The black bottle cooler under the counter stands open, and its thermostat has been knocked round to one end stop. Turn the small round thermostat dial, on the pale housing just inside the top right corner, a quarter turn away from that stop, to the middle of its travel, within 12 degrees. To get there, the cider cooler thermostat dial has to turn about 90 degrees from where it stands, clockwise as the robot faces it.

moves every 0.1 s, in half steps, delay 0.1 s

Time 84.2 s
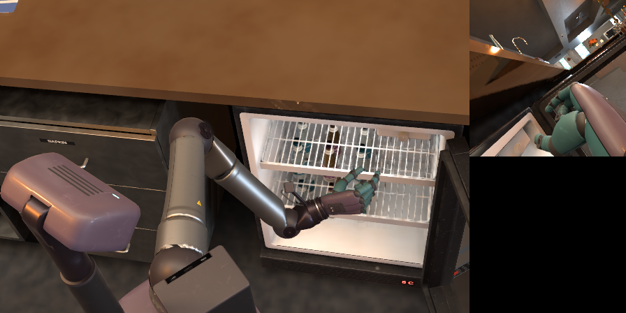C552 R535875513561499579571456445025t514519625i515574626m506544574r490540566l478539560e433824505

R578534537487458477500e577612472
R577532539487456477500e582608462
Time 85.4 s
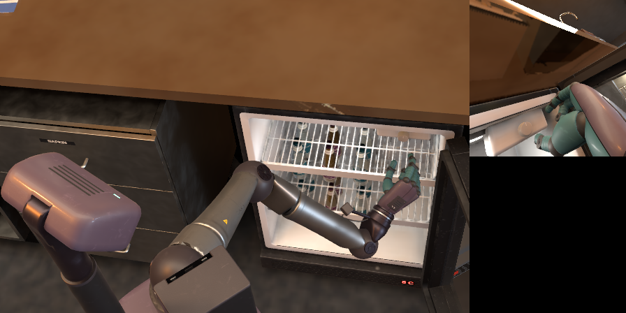C552 R556884525523500597574434483025t514519625i515574626m506544574r490540566l478539560e462846492

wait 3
R497496497
hold
hold
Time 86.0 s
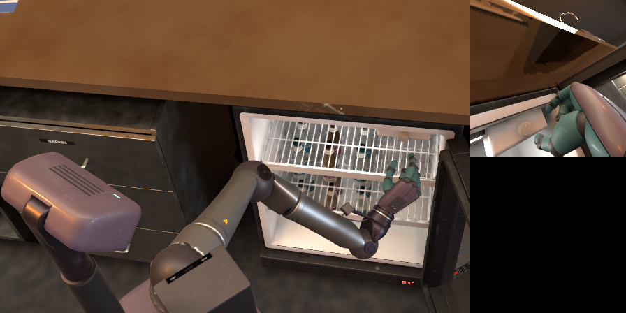C552 R556884525523500597574434483025t514519625i515574626m506544574r490540566l478539560e462846492

hold
R502500517
R503500537
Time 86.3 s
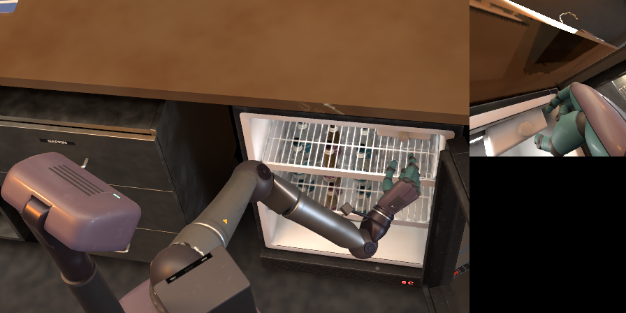C552 R556884525523500597574434483025t514519625i515574626m506544574r490540566l478539560e462846492

R506500558
R509498570
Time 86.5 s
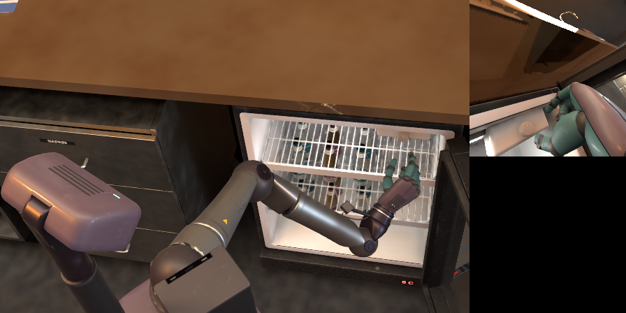C552 R556884529523500597574434483025t514519625i515574626m506544574r490540566l478539560e462846492

R510498569
R511498560t501507500i500494500
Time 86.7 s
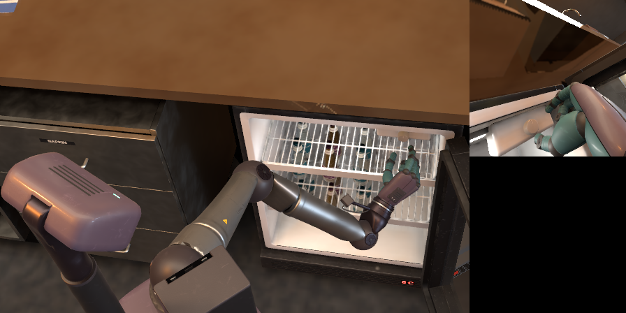C552 R557884535523500597573434483025t514519625i515574626m506544574r490540566l478539560e463846492

R509498543
R505498527i500494500
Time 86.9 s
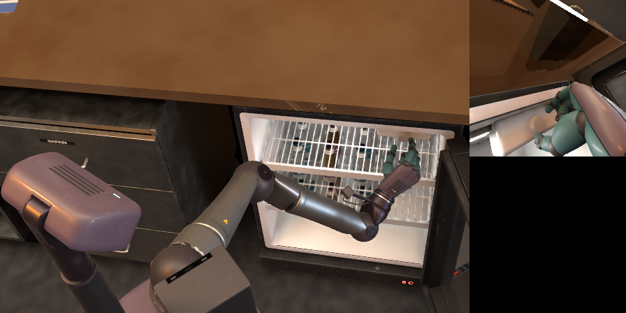C552 R558884540523500597573434483021t515522625i515572626m506543574r490540566l478539560e463847492

R501498513t500505500i500494500
Rt500504500i500494500
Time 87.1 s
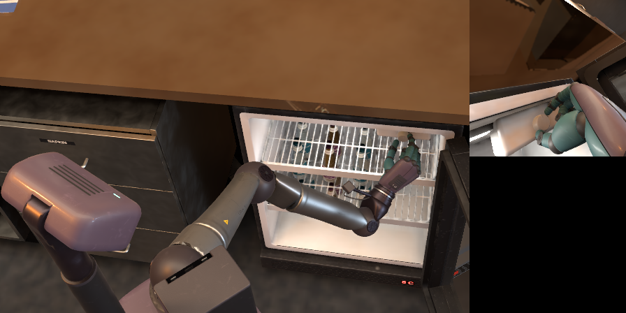C552 R559884542523500597574434483015t515526625i515568626m506543574r490540566l478539560e464847491

Rt500505500i500498500
Rt500504499i501493498m500500499
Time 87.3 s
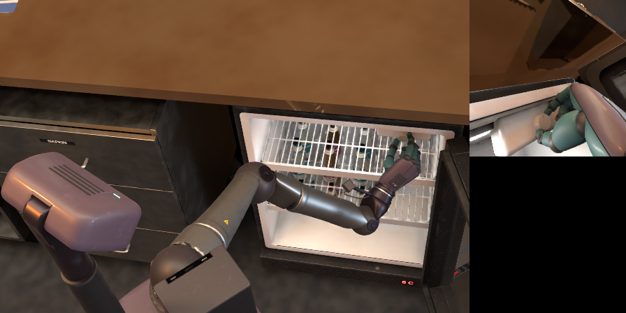C552 R559884542523500597574434483012t515528624i515566626m506544573r490540565l479539559e463847492

Rt501509497i502488496m500500497r500500497l501500498
Rt501514496i502483495
Rm500500497r500500497l501501497
Rm500500497r500500497l501500497
R499498499503500503500m500500497r500500497
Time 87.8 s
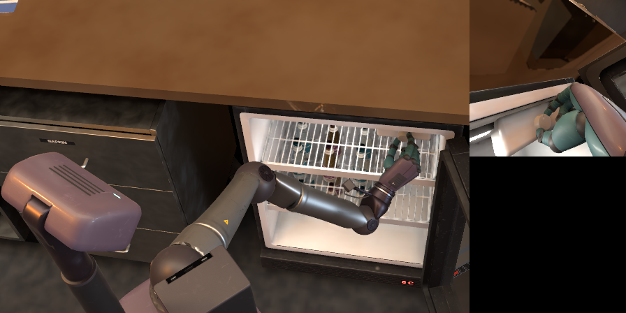C552 R559884542523500597574434483012t515528624i515566626m506544571r490540563l479540557e463847492

R499498499505498512500m500500497r500500497l500500498e504488504
R500500500511496522500m500500497r500500497l500500498
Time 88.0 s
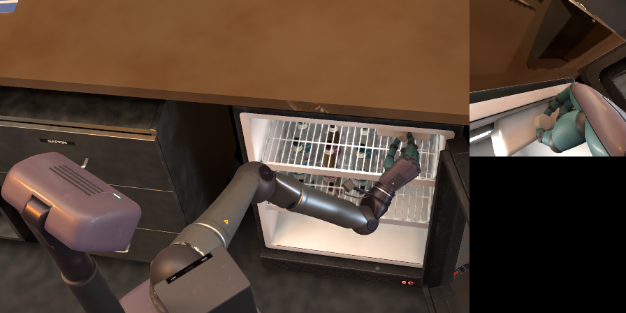C552 R559884542523499597575436482012t515528624i515566626m506544569r490540561l479539555e463846492

R500500500516494534500
R500500500520492538500m500500497r500501497l500501498
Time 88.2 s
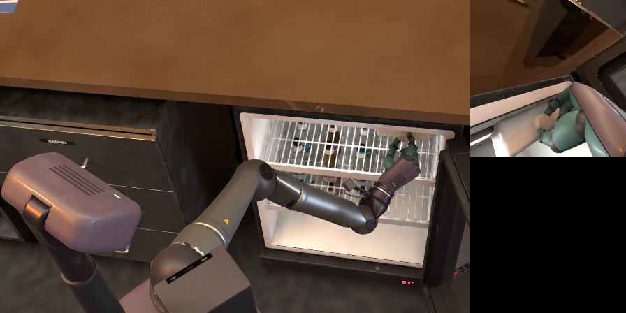C552 R559884542522498598578441481012t515528624i515566626m506544567r490540560l479539554e464845492

R499500499522492542500
R500502500522494542500m500500497l500501498
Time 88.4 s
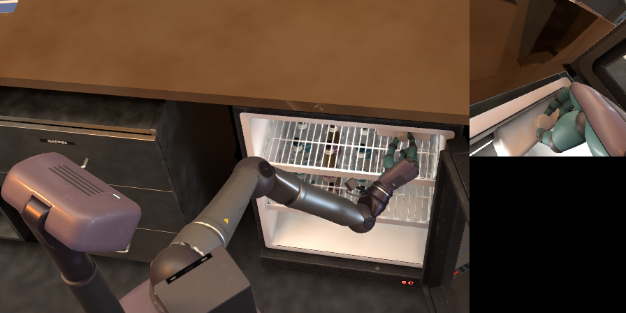C552 R559884542519494598587454480012t515528624i515566626m506544565r490541558l479540553e463842493

R499502499522496542500
R499502499522496542500t502513496m500501498r500501499l500501499e499466511
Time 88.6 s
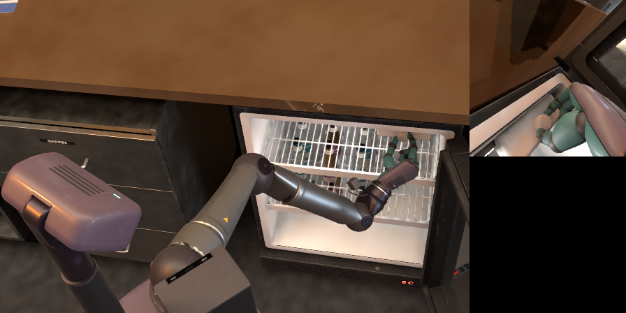C552 R559884542519490598592467478012t515528624i515566626m506544564r490541557l478541552e462840494

R497500500524496543500
R497500500524498543500
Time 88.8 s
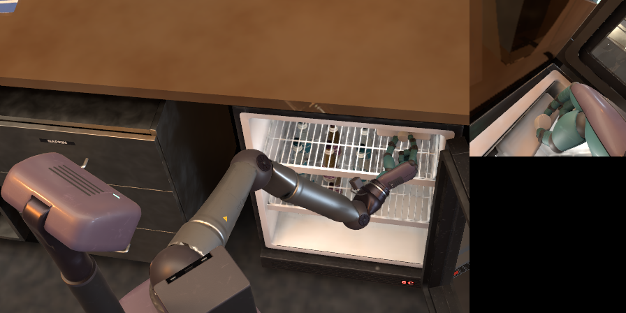C552 R559884542520486597595480478012t515528624i515566626m506545563r490541557l478541551e463837495

R497500500524498543500r499501499l500501499
R497500500523500541500
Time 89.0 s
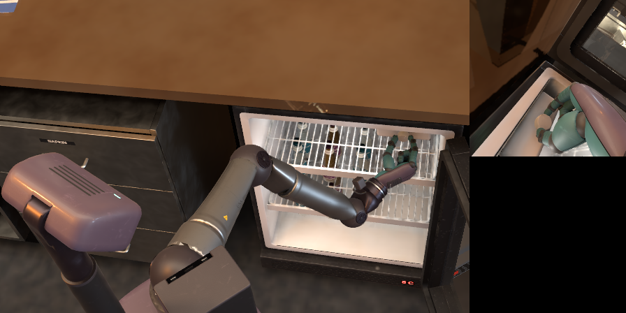C552 R559884542521481596597493477012t515528624i515566626m506545563r490542556l478542551e462834496

R497500500523500541500
R497500500523500541500e502456506
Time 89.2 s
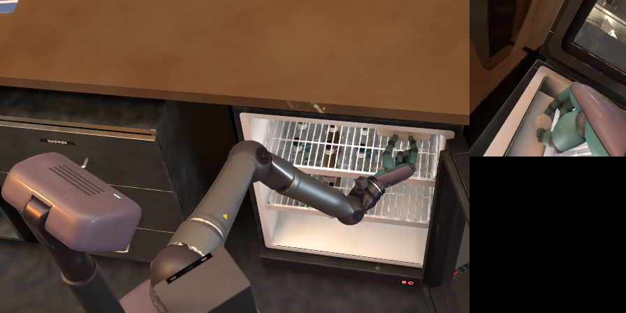C552 R559884542524477594597506477012t515528624i515566626m506545563r490542556l478542551e462831497

R497500500523502544500
R497500500523502544500
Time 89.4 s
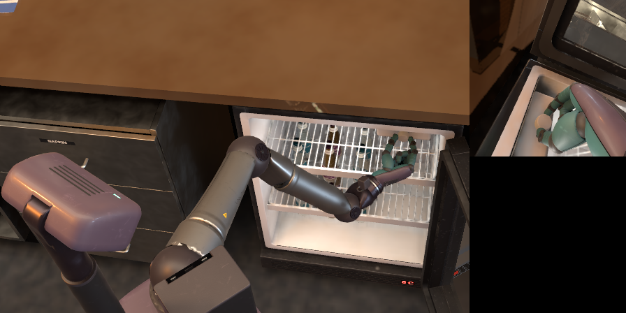C552 R559884542526475593596516477012t515528624i515566626m506545563r490542556l478542551e462829497

R496500501523504544500
R496500501523504541500
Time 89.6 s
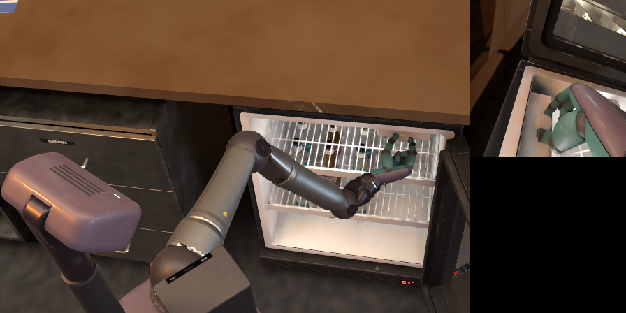C552 R559885542532472591592533478012t515528624i515566626m506545563r490542556l478542551e462823498

R496498501523506541500
R496498501522506542500
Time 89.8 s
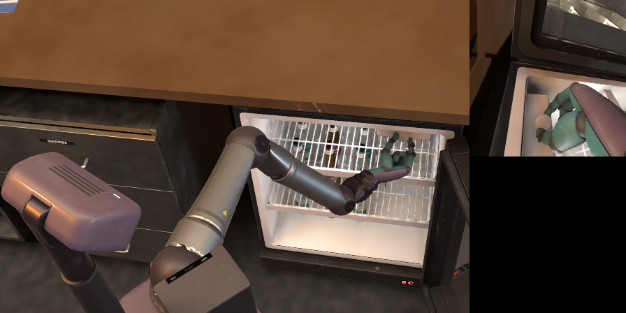C552 R558885542535470589588542479012t515528624i515566626m506545563r490542556l478542551e462821498

R496498501522506542500e513442494
R496498501522508542500
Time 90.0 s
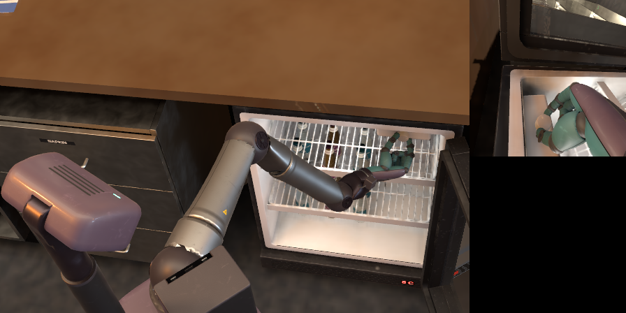C552 R558885543542469585580557481012t515528624i515566626m506545563r490542556l478542551e463815498

R496496501522508542500
R496496501519508539500
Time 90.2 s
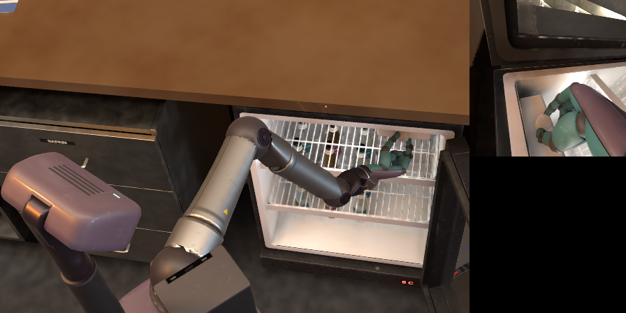C552 R558885543548470582572567483012t516528624i515566626m506545563r490542556l478542551e464810497

R497496500514506533500
R497496500510504523500
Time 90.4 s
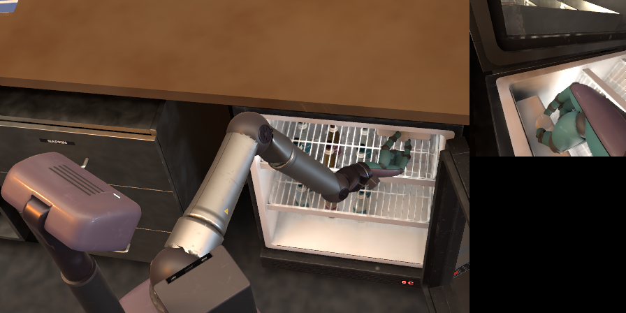C552 R558885543553471580564575485012t515528624i515566625m506545563r490542556l478542551e465806496

hold
hold
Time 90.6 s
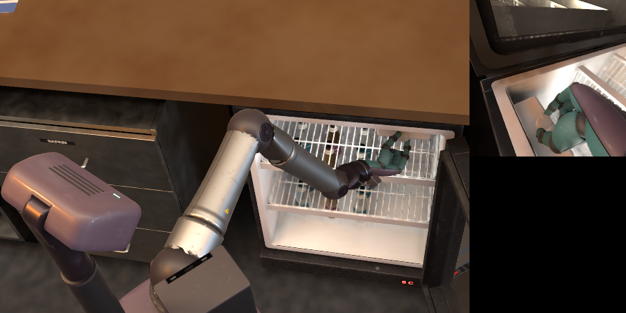C552 R558885543555472579560579486012t515528624i515566626m506545563r490542556l478542551e466804496

R499498499501500501500
hold
hold
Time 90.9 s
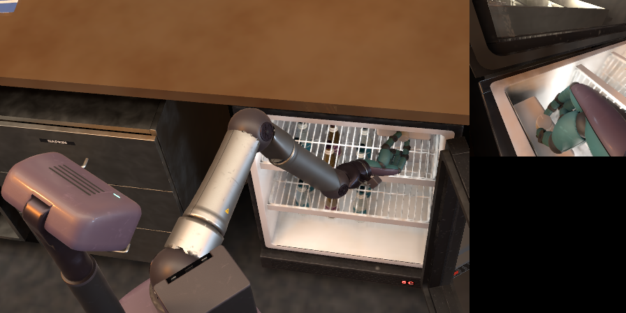C552 R558885543555472579559579486014t515527624i515567626m506545563r490543556l478542551e466804495

Rt501510498i502489497r500501500
Rt500503499i500496499
Rt500499500i500501500r500499500
Rt500497500i500503500r500499500
Rt500495500i500505500
Rt500494500i500505500m500499505r500499504l501498503
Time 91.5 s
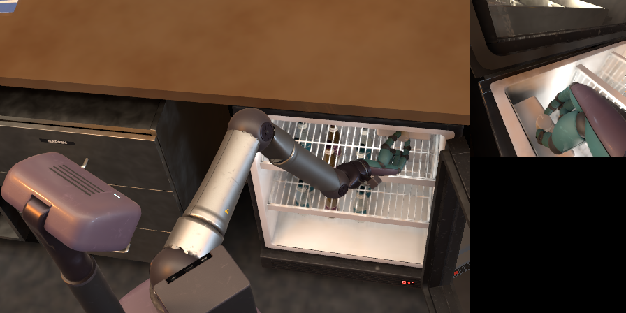C552 R558884543555472579559579487017t515525624i515569626m506545563r490542556l478542551e466804495

Rt500497500m500498507l500499503
Ri500501500m500498508r500499507l501498506
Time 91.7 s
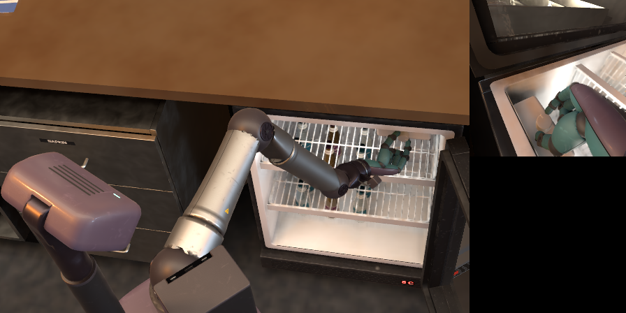C552 R558884543555472579559579487021t515522624i515572626m506544565r490541558l478541552e466804496

R499498496m500500506l500499503
R491502484m500501504r500500504l501498504
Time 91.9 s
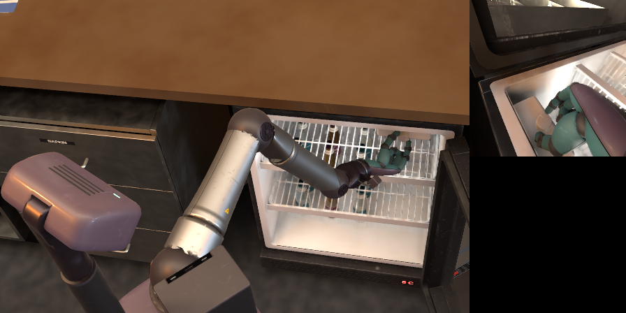C552 R558885543555472579559579487021t515522624i515573626m506543571r490540562l478540556e466804496

R479508468t500495501i500504500m500500502r500500502l501499503
R464516447m500500502r500500502
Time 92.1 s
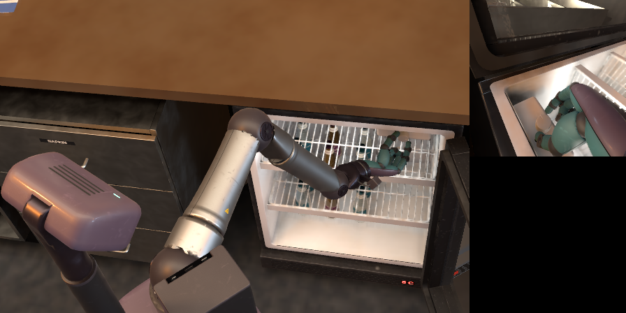C552 R557885541555472579559579487022t515521624i515573626m506543573r490540564l479539558e466803496

R449524427t500495500i500505500r500500502e494498502
R439530413t500494500i500505500l500500501e493502504
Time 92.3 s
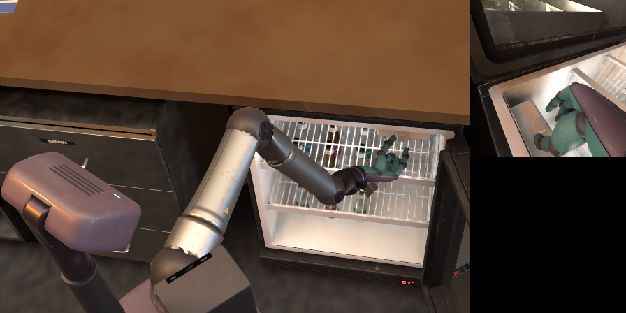C552 R553887536555472579559579486027t515518625i515576626m506543574r490540565l479539559e465803496

R435532405e497508503
R440528414t500497500
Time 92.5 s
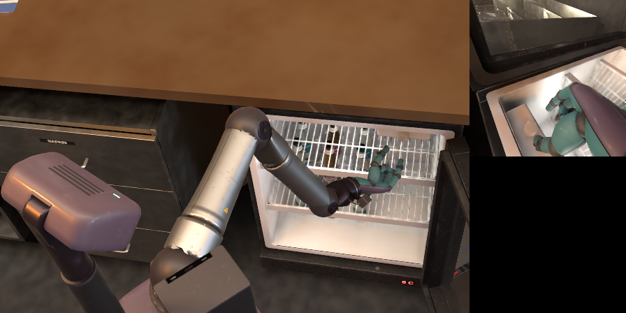C552 R548890528555473579559580486032t515514625i515579626m506543574r490540566l479539559e465803496

R452522430
R470512457
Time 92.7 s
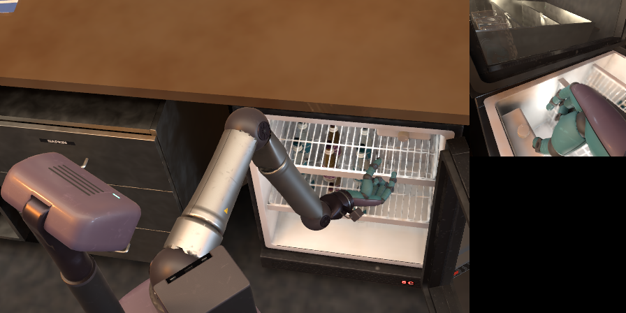C552 R543892522555473579559580486033t515513625i515580626m506543574r490540566l479539559e464804496

hold
hold
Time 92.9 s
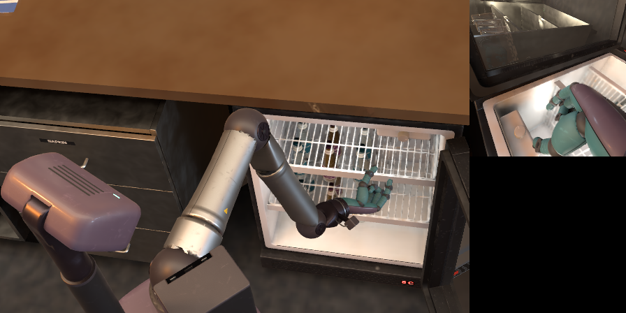C552 R542893519555472579559580486033t515514625i515580626m506543574r490540566l479539559e464805497

hold
hold
